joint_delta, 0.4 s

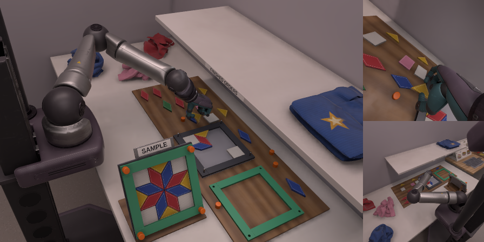R joints -58 81 -84 115 119 64 -69, 549 23 52, 0 0 -100, 100 2 0, 18, tips 17 24 107, 18 68 108, 6 45 65, -10 41 58, -22 42 52. Torso joints 644. Base. Camera -6 -810 851, 38 67 -64, 89 -45 7

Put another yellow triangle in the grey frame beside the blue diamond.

R636499501573540614322485t500504499i501495498m500499500r500500501l501500500 B500500500
